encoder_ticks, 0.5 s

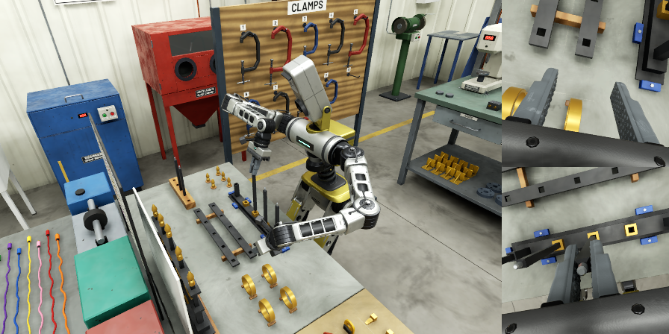R joints 118 23 -91 118 -82 89 96, 368 -31 273, 34 0 -94, -2 -100 0, 12. L joints 81 55 -82 74 -58 79 -77, 512 255 145, -1 -62 -79, -100 2 0, 55. Torso joints 389. Base. Camera 955 956 1019, -43 -73 -53, -85 53 -4
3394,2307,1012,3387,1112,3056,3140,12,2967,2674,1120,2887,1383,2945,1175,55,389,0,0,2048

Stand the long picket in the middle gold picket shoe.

3383,2307,1004,3394,1097,3047,3146,0,2965,2675,1120,2886,1383,2943,1173,55,390,0,0,2048
